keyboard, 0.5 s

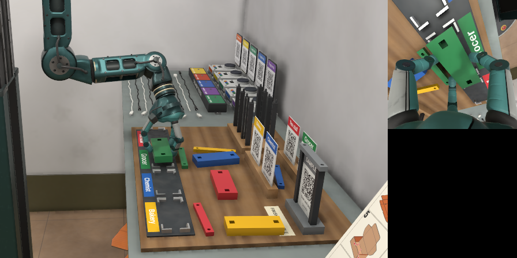R -53 580 1329, 0 100 0, -62 0 79, 61, tips 0 -38 152, 38 22 152, -30 17 151. Base. Camera 633, 2 36 93, 100 -5 0

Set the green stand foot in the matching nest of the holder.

> f4 s2 k1 e1 j1 x15
